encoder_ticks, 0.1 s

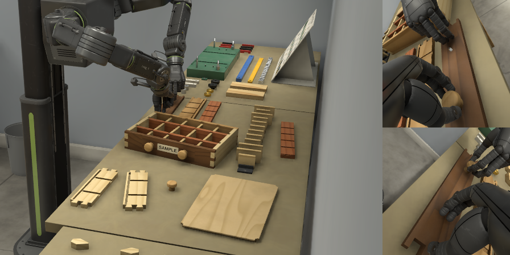R joints 98 50 -122 122 96 -34 -29, 381 -104 25, 0 -6 -100, 0 100 -6, 38, tips 13 14 104, 20 64 105, 6 65 105, -8 34 56, -18 33 50. L joints 109 41 -135 129 57 -23 35, 380 66 37, -1 1 -100, -35 94 2, 19, tips 13 -24 104, 20 -55 105, 4 -55 105, -9 -34 48, -18 -34 43. Torso joints 722. Base. Camera 884 -1865 720, -20 91 -38, 97 23 4
3161,2621,654,3436,3146,1663,1720,38,13,14,104,20,64,105,6,65,105,-8,34,56,-18,33,50,3286,2509,513,3511,2696,1791,2445,19,13,-24,104,20,-55,105,4,-55,105,-9,-34,48,-18,-34,43,722,0,0,2048

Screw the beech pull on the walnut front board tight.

3158,2614,647,3430,3134,1662,1728,40,13,14,104,20,67,106,5,65,106,-9,34,55,-18,33,50,3390,2401,377,3470,2891,1970,2241,4,14,-43,97,19,-45,102,5,-44,100,-9,-35,47,-18,-35,43,721,0,0,2048
